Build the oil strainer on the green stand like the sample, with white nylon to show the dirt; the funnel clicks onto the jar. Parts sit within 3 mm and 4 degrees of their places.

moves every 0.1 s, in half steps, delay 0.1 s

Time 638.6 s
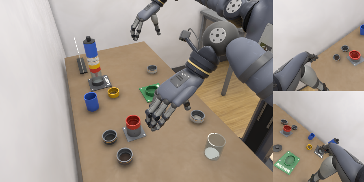C539 R508592459500600500408500462096t515488623i521606624m504606625r487607622l472604602e574562534 L517597339500600500592500538096t515512623i521394624m504394625r487393622l472396602e592577294

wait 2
Li501500500r500511501l500502501
Li502500500m501500500r500542494l502524507
Li502500500m502500500r502563467l506554496
Lr503550448l507561468
Ll505538455
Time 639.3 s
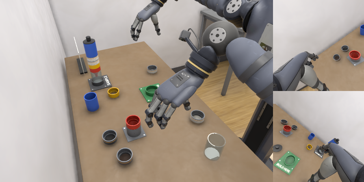C539 R508592459500600500408500462096t515488623i521606624m504606625r487607622l472604602e574562534 L517597339500600500592500538096t515512623i523395624m505394625r488438613l474424609e592577294

Ll501511465
Ll500500486
Lr500499495l501500495
Ll501499497
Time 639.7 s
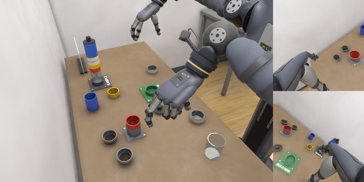C539 R508592459500600500408500462096t515488623i521606624m504606625r487607622l472604602e574562534 L517597339500600500592500538096t515512623i523394624m506394625r490461571l478462563e592577294

Ri501500500r500489501l500498501 Lr500500498l501499499
Ri502500500m501500500r500458494l502476507 Lr500500499l500499499
Ri502500500m502500500r502437467l506446496
Rm502500500r503450448l507440468
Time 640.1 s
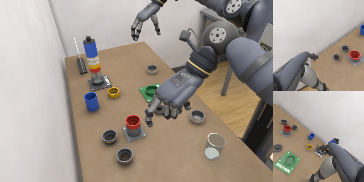C539 R508592459500600500408500462096t515488623i523605624m505606625r487576620l473588608e574562534 L517597339500600500592500538096t515512623i523394624m506394625r490460567l479461560e592577294

Rl505462455
Rl501489465
Rl500500486
Rt500501500i500498501m500499500r500501495l500501494 Lt500499500i501502501m500501500
